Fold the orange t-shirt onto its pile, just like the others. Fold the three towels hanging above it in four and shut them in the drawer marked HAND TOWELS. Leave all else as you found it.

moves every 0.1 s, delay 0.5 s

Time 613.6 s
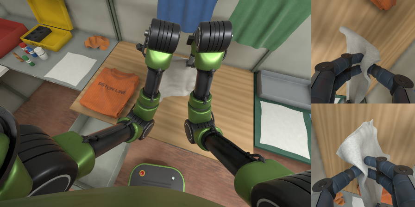C561 R540609358496597526482525405000t500493642i512510645m488509644e544637292 L507609359505597525486476596000t500507642i512493644m488492644e483636295 E508560

Rt500511495i500489495 B493487585
Ri500488495 B493487585
B493488584
B494488583
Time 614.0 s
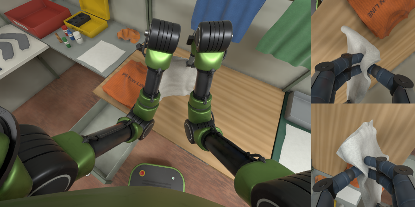C561 R540609358496597526482525405000t500493642i512510645m488509644e546637290 L507609359505597525486476596000t500506642i512493644m488492644e485636296 E508560

B494488581
Rm500490496 B494488579
B493489576
B494490573
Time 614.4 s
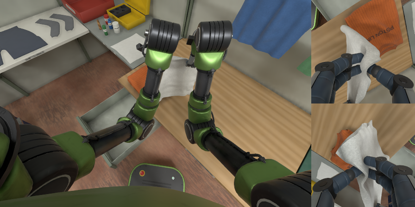C561 R540609358496597526482525405000t500493642i512510645m488509645e546637290 L507609359505597525486476596000t500506642i512493644m488492644e484636296 E508560

B494490569
B495491564
B495491559
B496492555
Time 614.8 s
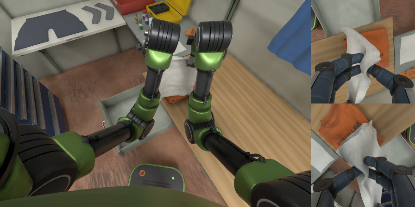C561 R540609358496597526482525405000t500494642i512509645m488509645e546637291 L507609359505597525486476596000t500506642i512493644m488492644e485636296 E508560

B496493549
B496494543
B496495537
B497496531
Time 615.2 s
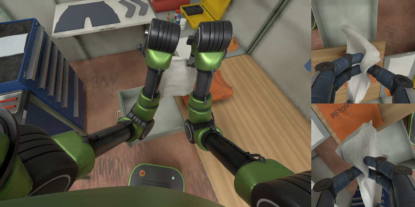C561 R540609358496597526482525405000t500494642i512509645m488508645e546637291 L507609359505597525486476596000t500506642i512493644m488492644e485636296 E508560

Rt500511495 B498497524
B499497517
B500498509
hold
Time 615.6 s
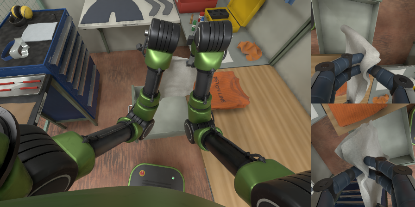C561 R540609358496597526482525405000t500494642i512509645m488508645e546637291 L507609359505597525486476596000t500506642i512493644m488492644e484636296 E508560

Rm500490496
hold
hold
Rt500512494
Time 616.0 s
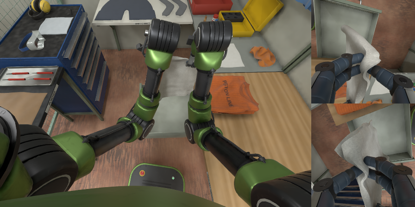C561 R540609358496597526482525405000t500494642i512509645m488508645e546637291 L507609359505597525486475596000t500506642i512493644m488492644e485636296 E508560

hold
hold
hold
E489505
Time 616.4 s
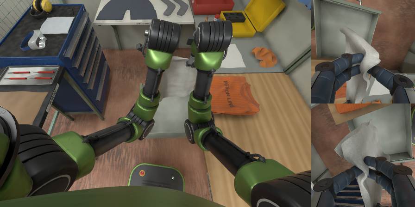C561 R540609358496597526482525405000t500494642i512509645m488508645e546637291 L507609359505597525486476596000t500506642i512493644m488492644e484636296 E508560

E473513
E464518
E472514
hold
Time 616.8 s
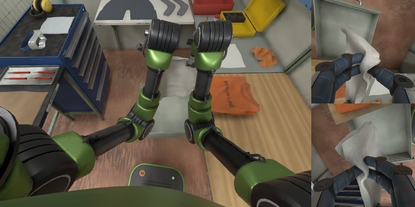C561 R540609358496597526482525405000t500494642i512509645m488508645e546637291 L507609359505597525486475596000t500506642i512493644m488492644e484636296 E508560

hold
hold
hold
hold
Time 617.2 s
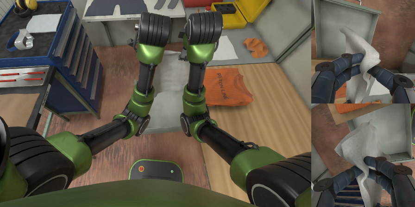C562 R532608361494597526488525404000t500494642i512509645m488508645e542636294 L499608359504597526480476595000t500506642i512493644m488492644e480635295 E504562

hold
hold
hold
hold
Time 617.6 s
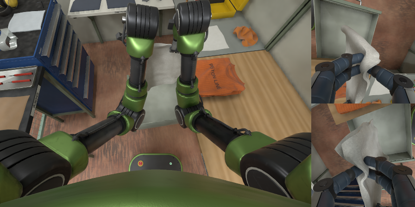C564 R522607363492597525495525403000t500494642i512509645m488508645e537635297 L490607359502597526473476593000t500506642i512493644m488492644e475635294 E500564

R500500500 L500501500
R500502501 L500502501
R500505503 L499505502
R499508504499500500500 L499507504499500500500
R499511506 L498511506
R499513509499499500500 L498513508499499499500
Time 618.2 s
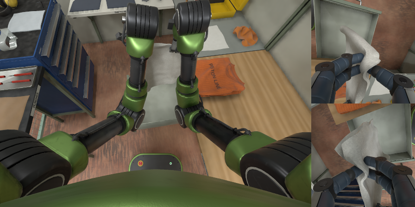C564 R522607363492597525495525403000t500494642i512509645m488508645e537635297 L489607359502597526473476593000t500506642i512493644m488492644e475635294 E500564

R499517511499499500500 L498517510499499499500
R499520513498499500500i500488495 L498520512498499499500
R499524513498500500500 L498524513
R499526514497500500500 L498526514498499499500
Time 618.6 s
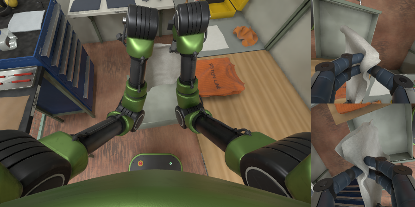C564 R521609364492597525495524403000t500494642i512509645m488508645e537636296 L489609360502597526473476593000t500506642i512493644m488492644e475635294 E500564

R499527514497499500500 L498528514497499499500
R499528514497499500500 L498529513
R499529513498499500500 L498529512497500499500
R499529512498500500500 L498528511497500499500
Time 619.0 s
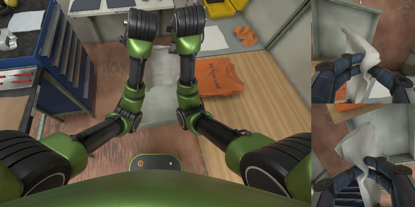C564 R521615368492597523496522403000t500494642i512509645m488508645e539637295 L489615364502597524472478593000t500506642i512493644m488492644e472637292 E500564

R499528510497500500500 L498528509497500499500
R499528508497500500500 L498529508497500499500
R499529507496499500500 L498529507497500499500
R499530506496500500500 L499529506496499499500
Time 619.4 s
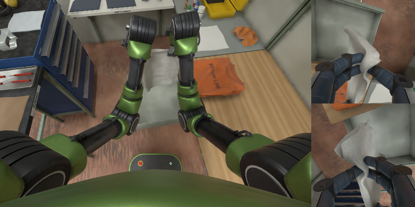C564 R521625374492598518496518402000t500494642i512509645m488508645e541639293 L488625369503598520471482594000t500506642i512493644m488492644e469639290 E500564

R499530506496500500500 L499530505496499499500
R499530505496500500500 L498531505495500498500
R500529504495500500500 L498530504496500498500
R500528503496500500500 L499529504496500498500
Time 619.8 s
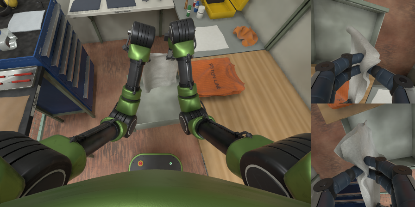C564 R520635378492599515497514401000t500494642i512509645m488508645e542641291 L488635373504599516471486595000t500506642i512493644m488492644e467641288 E500564

R500527502497500501500 L499527502497500499500
R500526500498500500500 L500526500
R501523496499500500500 L500523496499500500500
R501521491 L501521491
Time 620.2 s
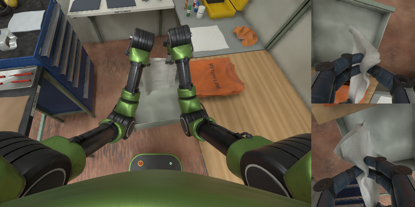C564 R520647380492599509497509400000t500494642i512509645m488509645e543642289 L488647375505599511470492595000t500506642i512493644m488492645e465643287 E500564

R502520484 L501519484
R503518479 L502519479
R504518475 L503518475
R504517473 L504518473
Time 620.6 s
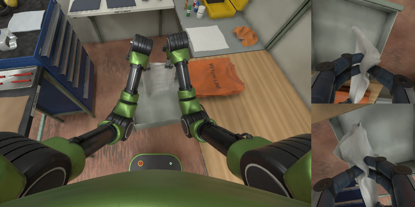C564 R520657381492600504497504400000t500494642i512509646m488509645e544643288 L487657377507600506470496595000t500506642i512493644m488492645e463644285 E500564

R504517474 L504517473
R504517475 L503517474
R504517475 L503517474
R504517474 L503517474
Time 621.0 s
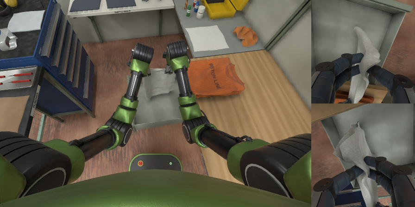C564 R520664377492600504497504400000t500494642i512509646m488509645e545646282 L488664372507600506470497595000t500506642i512493644m488492645e462647279 E500564

R504516473501500500500 L503516473501500500500
R504516473 L503515473
R504516473 L504516473
R504516473 L504516473
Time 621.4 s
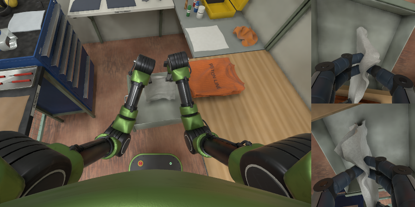C564 R522671368492600504497504400000t500494642i512509646m488509645e548651272 L489671364507600506470496595000t500506642i512493644m488492645e460651271 E500564

R503517474 L503517474
R503518475 L502518475
R503518476 L503519476501500500500
R504519477 L503519477
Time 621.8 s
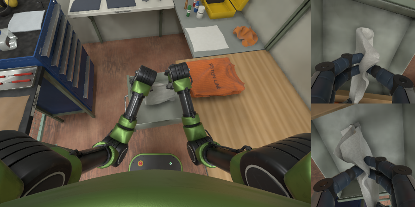C564 R523677359492600505497505400000t500494642i512509646m488509645e551654262 L491677354507600507471496595000t500506642i512493644m488492645e457654261 E500564

R504520477 L503520477500500500500
R503521478 L503520478
R503520478 L503521478
R503520479 L502521479499500500500
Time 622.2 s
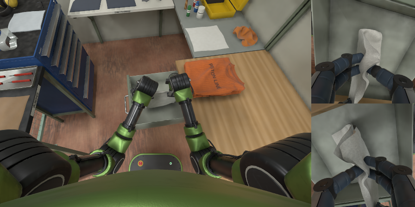C564 R524683350492600505497505400000t500494642i512509646m488509645e553656252 L492683346507600507471495595000t500506642i512493644m488492645e453656253 E500564

R503519481 L502520481
R502518483 L502518483
R502516486499500500500 L501516485
R502514487 L501513487
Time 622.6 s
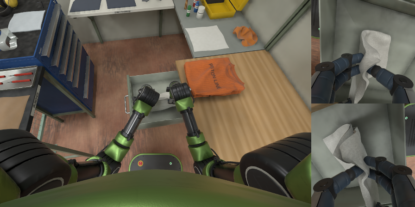C564 R525691343492600505497505400000t500494642i512509646m488509645e556657243 L493690338507599508471495595000t500506642i512493644m488492645e450657246 E500564

R502511490 L501511490499500500500
R501509492 L501509492
R501506494 L500506494
R501504496 L500504496
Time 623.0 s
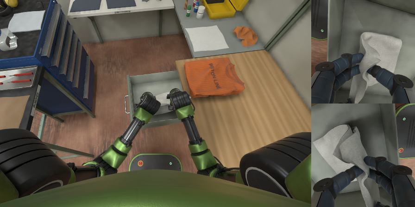C564 R526698336492600505497505400000t500494642i512509646m488509645e559657235 L494698331507600507471496596000t500506642i512493644m488492645e446657241 E500564

hold
hold
hold
hold
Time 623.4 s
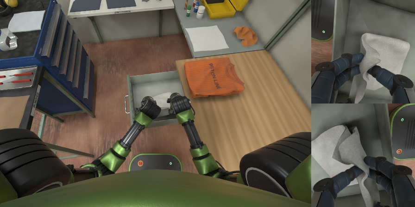C564 R527702332492600504497504400000t500494642i512509646m488509645e561656232 L495702327507600506471496596000t500506642i512493644m488492645e445657239 E500564

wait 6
R500497499 L500498499
R500495499 L500495498
R500491498 L500491498
R500488497 L499487497
R500483497 L499483497501500500500
R500479496501500500500 L500479496
